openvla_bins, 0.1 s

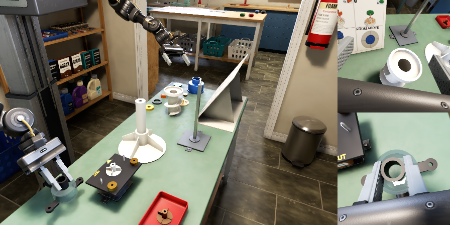R -307 202 658, 53 84 14, -48 43 -77, 29. L 53 -256 1171, 41 78 -48, -83 10 -54, 110. Base. Camera 1356, 2 -86 -51

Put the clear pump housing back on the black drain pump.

134 113 122 128 128 128 58 128 128 128 128 128 128 255 128 128 128
